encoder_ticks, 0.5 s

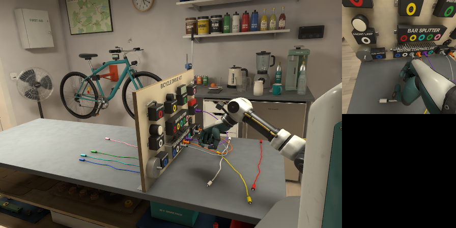R joints 26 35 95 53 -81 25, 546 -334 126, -3 50 -87, 99 -11 -10, 12, tips 17 28 107, 18 66 108, 6 44 74, -10 40 66, -21 39 59. Torso joints 385. Base. Camera -17 399 560, 69 -67 -29, -71 -71 -5
2338,2441,3133,2655,1125,2327,12,17,28,107,18,66,108,6,44,74,-10,40,66,-21,39,59,385,0,0,2048

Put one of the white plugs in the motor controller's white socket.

2344,2454,3151,2664,1120,2341,12,17,28,107,18,66,108,6,44,75,-10,40,66,-21,39,59,359,0,0,2048
